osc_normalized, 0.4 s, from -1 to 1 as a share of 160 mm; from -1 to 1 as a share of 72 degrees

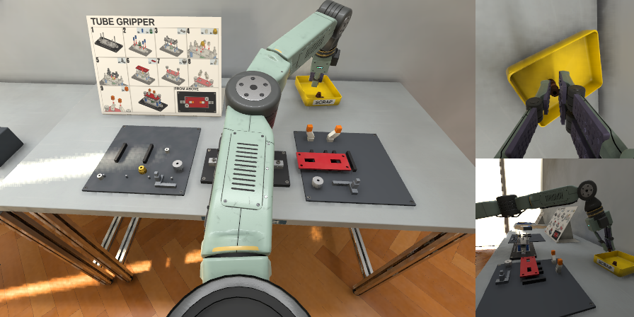R 975 -267 931, 43 -16 -89, 85 -25 46, 10. Base. Camera 236 1 1320, 68 1 -73, 1 -100 0

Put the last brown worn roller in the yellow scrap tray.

[0.009, -0.010, -0.116, 0.000, 0.000, 0.000, 0.87, 0.000, 0.000, 0.000]
